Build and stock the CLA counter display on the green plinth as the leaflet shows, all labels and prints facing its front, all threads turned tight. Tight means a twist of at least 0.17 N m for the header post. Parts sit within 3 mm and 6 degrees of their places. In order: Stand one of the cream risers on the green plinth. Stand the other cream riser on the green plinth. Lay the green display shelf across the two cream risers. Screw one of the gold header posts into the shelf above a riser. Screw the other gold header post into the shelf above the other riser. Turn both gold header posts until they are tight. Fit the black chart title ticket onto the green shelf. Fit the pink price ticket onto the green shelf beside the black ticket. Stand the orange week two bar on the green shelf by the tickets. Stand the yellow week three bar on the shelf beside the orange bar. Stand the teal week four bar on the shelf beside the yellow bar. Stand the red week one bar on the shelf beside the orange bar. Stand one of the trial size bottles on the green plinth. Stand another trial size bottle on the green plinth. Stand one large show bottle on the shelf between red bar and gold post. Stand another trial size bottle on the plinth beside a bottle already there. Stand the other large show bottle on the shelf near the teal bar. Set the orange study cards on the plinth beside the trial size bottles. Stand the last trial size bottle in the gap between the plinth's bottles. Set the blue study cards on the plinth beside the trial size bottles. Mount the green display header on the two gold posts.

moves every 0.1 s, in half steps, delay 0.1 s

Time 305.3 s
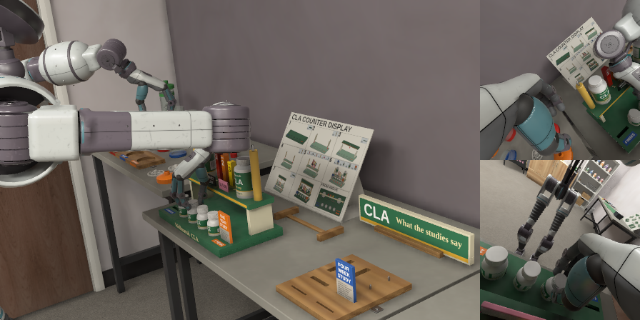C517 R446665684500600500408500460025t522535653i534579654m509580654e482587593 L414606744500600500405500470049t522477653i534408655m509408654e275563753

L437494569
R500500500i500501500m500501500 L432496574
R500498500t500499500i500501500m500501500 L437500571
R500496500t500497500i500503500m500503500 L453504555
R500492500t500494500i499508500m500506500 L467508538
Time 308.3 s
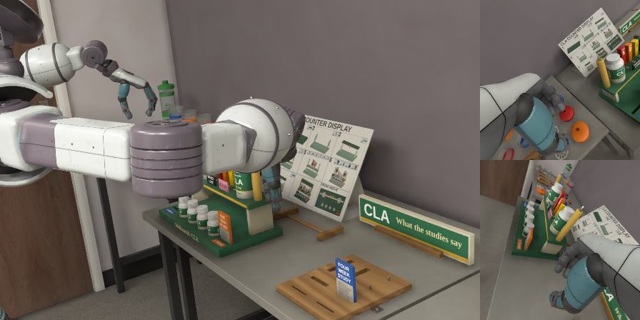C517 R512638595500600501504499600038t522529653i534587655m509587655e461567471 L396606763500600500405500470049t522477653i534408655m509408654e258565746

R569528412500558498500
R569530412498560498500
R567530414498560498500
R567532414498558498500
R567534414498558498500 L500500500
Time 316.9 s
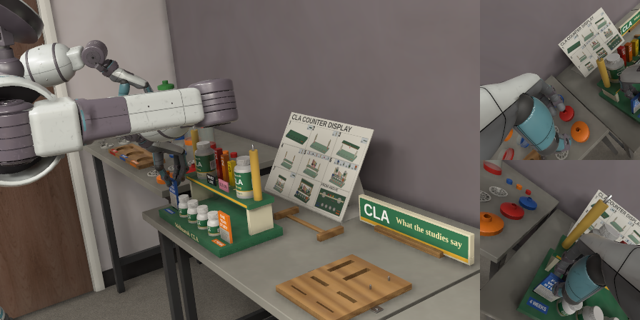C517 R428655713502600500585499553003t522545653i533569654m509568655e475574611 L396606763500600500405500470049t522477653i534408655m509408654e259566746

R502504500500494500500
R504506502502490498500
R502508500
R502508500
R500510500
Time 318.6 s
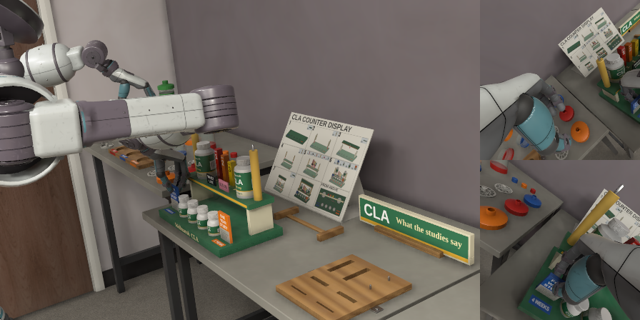C517 R428661713502600501583498556003t522545653i533569654m509568654e475578610 L396606763500600500405500470049t522477653i534408655m509408654e259566746

hold
R500502500t501511497i499494498m499494497
Rt499500500i500499500m500499500
Rt500499500i500501500m500501500
hold
R500500500t500500499i500501500m500501500
Ri500501500m500501500
R500496500t500496500i500506500m500506500
R500492500t500495500m500508499e500488502
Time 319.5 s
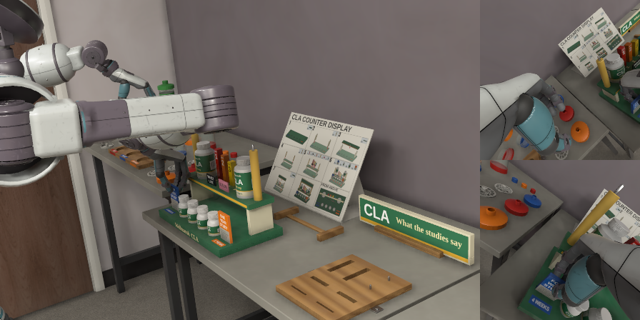C517 R428661713502600501583498556010t522542653i533573655m509571655e475578610 L396606763500600500405500470049t522477653i534408655m509408654e259566746

R500474500t500496501i500504500m500505500e502476500
R500450500t499500500e504466499
R500420500t500501500e507454495
R500398500e507442493
R500386500t500501500e505436491
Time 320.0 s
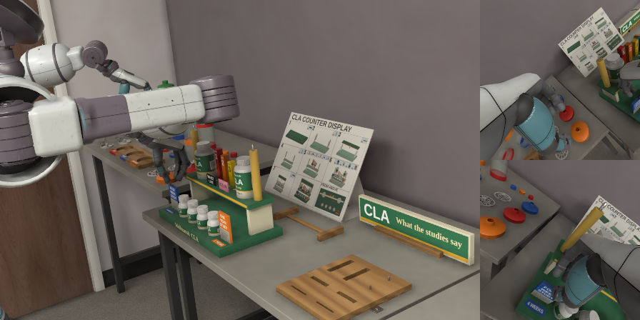C517 R428646713502600501583497556017t521539653i533577655m509577655e476568609 L396606763500600500405500470049t522477653i534408655m509408654e259566746

R500392500e501438494
R500414500e501450494
R500440500e498464498
R500468500
hold
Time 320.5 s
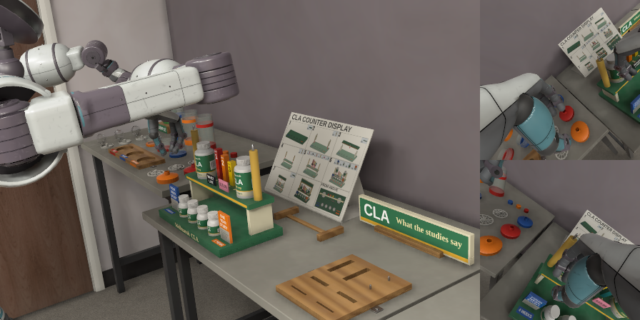C517 R428626713502600501583498556016t521540653i533577655m509577655e477557607 L396606763500600500405500470049t522477653i534408655m509408654e259566746

R500500500
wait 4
R500500502
hold
hold
hold
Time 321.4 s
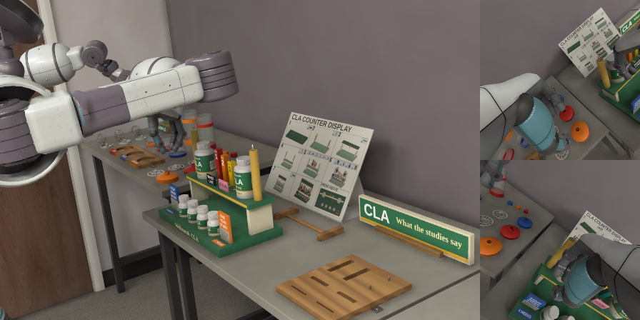C517 R428626713502600501583498556017t521540653i533577655m509577655e476557608 L396606763500600500405500470049t522477653i534408655m509408654e259566746

Rt500498501i500503501m499499499
Rt500487502i499516503m498491493
Rt499470503i496532503m498478471
Rt500458500i493541499m499479452
Rt501465497i494535495m501490453
Rt501476495i493520495m501499474
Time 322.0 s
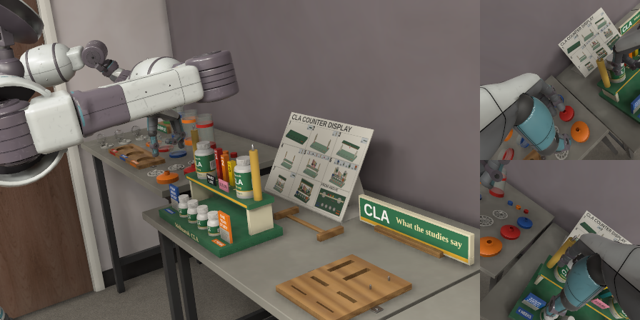C517 R428626713502600501583498556068t521498655i527621656m507553606e476557608 L396606763500600500405500470049t522477653i534408655m509408654e259566746

Rt500488497i494508497m501500491
Ri496502499m500501495
Rm500501496
R502488498t500508501i500497501
R507468495t500512501i500494502
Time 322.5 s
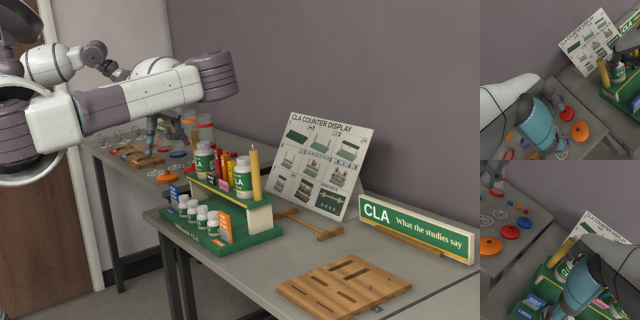C517 R428624713502600501583498556079t522491653i522628653m508554593e476557607 L396606763500600500405500470049t522477653i534408655m509408654e259566746

R526454485t500513501i500491502
R552454470498502500500t500511500i500490501
R576466457t500510500i500490500e531478427
R589480451500502502500t500511500i500491499e535486414
R593494449500502502500t500511500i500490500e533494411
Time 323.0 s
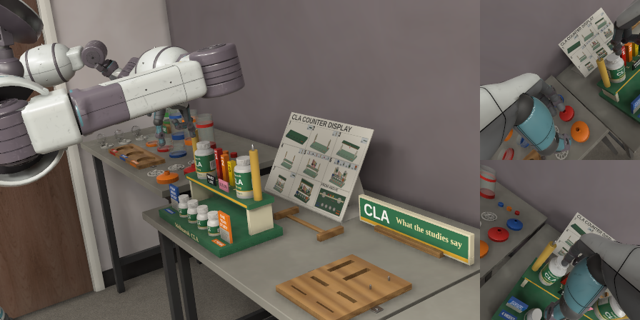C517 R442615705502600501583498555055t522508653i522612655m508554593e482551593 L396606763500600500404500470049t522477653i534408655m509408654e258566746

R593506447t500511500i500490500e531508411
R593512449500502500500t500510500i500490500e527510411
R593520449500504500500t500509500i500489500e523514414
R591524449t500508500i500489500e518516420
R589530451498504500500t500508500i500489500e516518423
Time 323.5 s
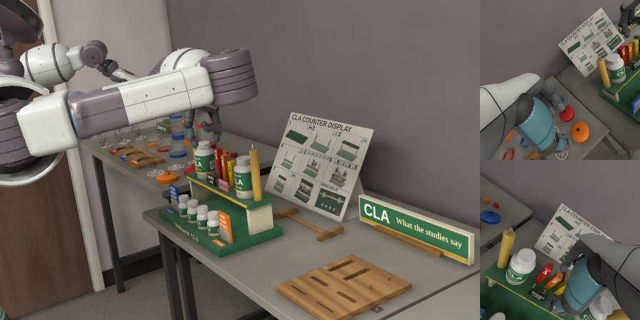C517 R465619692501600500584499554031t522523653i522596655m508554593e489554571 L396606763500600500405500470049t522477653i534408655m509408654e258566746

R587536452t500508500i501489500e513524427
R580542458500502500500t500503499i500494499m500500499e510526433
R563550463t500498500i500499500e507530446
R543546477t499500500i500498500e504524466
R522532489t500501500i500498500
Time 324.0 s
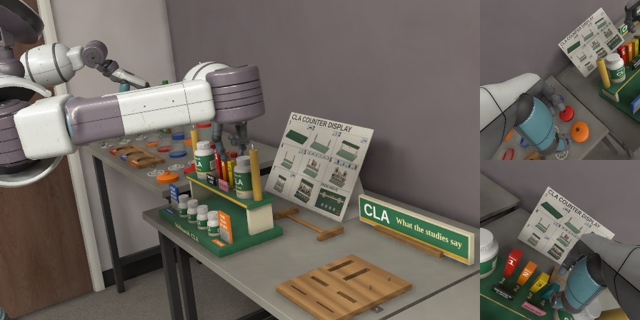C517 R483629681501600500585499552022t521528653i522587655m508554592e491560556 L397606763500600500404500470049t522477653i534408655m509408654e258566746

R507522495t501512498i502488498m500500498
Rt500502500i500499500m500500501
Rt500504499i500496499m501500500
Rt500497501i499505501m500500502
R500510500500502500500t500498501
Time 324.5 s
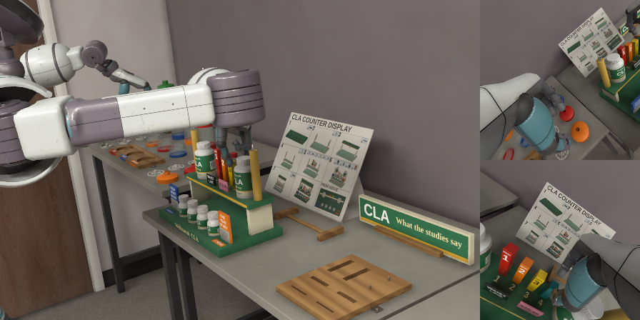C517 R484632681501600500585499552013t522534652i523581654m509554592e491562555 L396606763500600500405500470049t522477653i534408655m509408654e259566746

R500530500
R500542500
R502540500
R502528500
R500514500
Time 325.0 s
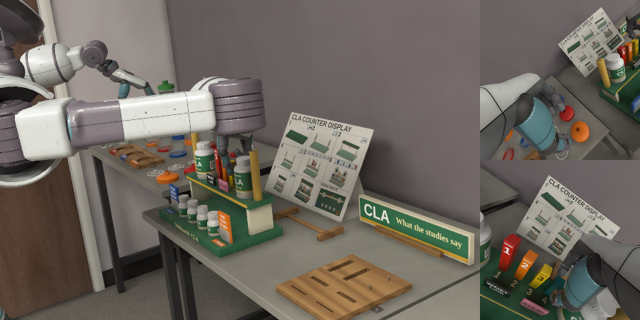C517 R485640681501600499586499552017t521531653i523584655m508554593e491567556 L396606763500600500405500470049t522477653i534408655m509408654e259566746

hold
hold
Rt500505500i500497500
Rt500506500i500495500
Rt500506500
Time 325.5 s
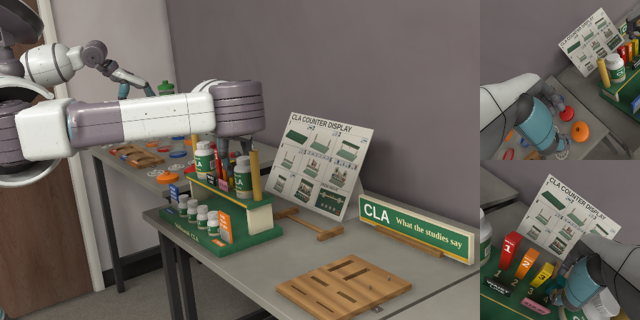C517 R484640681501600500586499552012t522535653i523582655m508554593e491567556 L396606763500600500405500470049t522477653i534408655m509408654e259566746

Rt500505500i501495500
Rt500505500i501495500
Rt500505500i501495500
Rt500503499i500497499m500500499
Rt501512496i502488496m500500497
